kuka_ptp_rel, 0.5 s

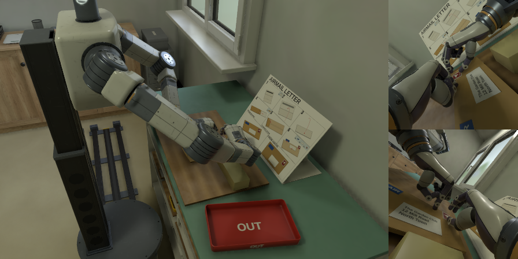R joints 53 32 -93 54 -4 60 53, 534 -75 50, 3 69 -72, 2 72 70, 17, tips 15 32 124, 24 64 125, 7 64 126, -10 40 66, -21 39 60. L joints 53 8 -111 92 -11 -90 113, 487 -54 36, 44 1 -90, -90 -4 -44, 0, tips 21 -44 80, 18 -45 124, 7 -44 74, -10 -40 66, -23 -38 59. Torso joints 792. Base. Camera 58 -1005 854, 27 76 -60, 95 -32 2

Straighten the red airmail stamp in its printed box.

R: PTP_REL {A1 0.06, A2 0.00, A3 0.03, A4 0.24, A5 -0.05, A6 -0.23, A7 0.13}
R: GRIP(22.5)
R: SET_thumb({thumb_x 0.6, thumb_y -3.5, thumb_z 0.4})
L: PTP_REL {A1 0.07, A2 0.03, A3 0.07, A4 0.08, A5 0.08, A6 0.00, A7 -0.08}
L: SET_index({index_x -0.8, index_y -3.7, index_z 2.5})
